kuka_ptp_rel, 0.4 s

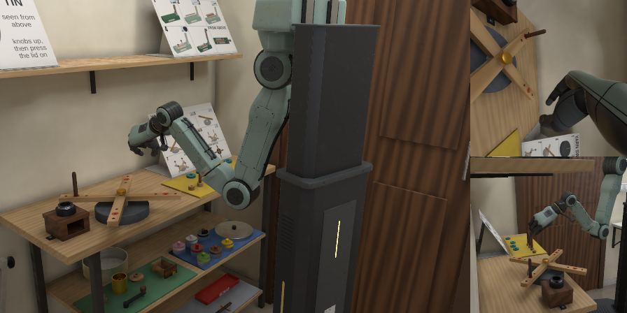R joints -28 9 128 -18 -85 -40, 587 167 1019, 49 -45 -75, 69 72 2, 13, tips 19 33 149, 21 79 150, 8 52 90, -14 49 79. Torso joints 660. Base. Camera -822 855 1504, 75 -59 -30, -61 -79 2

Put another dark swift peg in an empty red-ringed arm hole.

PTP_REL {A1 8.84, A2 -4.56, A3 0.88, A4 -1.22, A5 2.87, A6 2.00}
GRIP(12.9)
